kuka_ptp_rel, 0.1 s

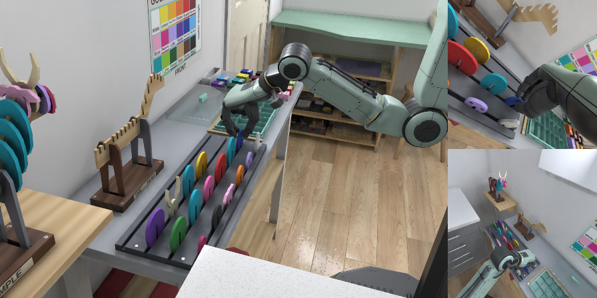R joints -8 -3 121 -18 -81 6, 544 3 55, 2 -21 -98, 99 -10 4, 10, tips 20 41 148, 31 70 150, 9 69 150, -13 48 79. Torso joints 659. Base. Camera 343 1002 580, 21 -84 -50, -97 -26 3

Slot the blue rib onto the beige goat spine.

GRIP(2.5)
SET_index({index_x 0.0, index_y -2.3, index_z 0.1})
SET_middle({middle_x 0.0, middle_y -1.9, middle_z -0.5})
